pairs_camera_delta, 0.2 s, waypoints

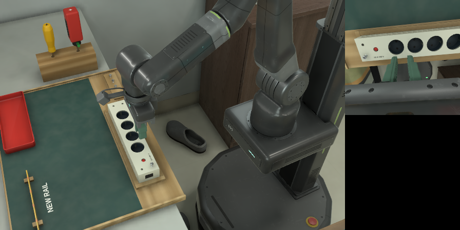R -85 42 1100, -1 70 71, -38 -66 65, 19. Camera 910, 0 -71 -71

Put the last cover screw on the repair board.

position x=+22 y=+38 z=-40 rotation rx=-0.4 ry=+0.1 rz=-0.1
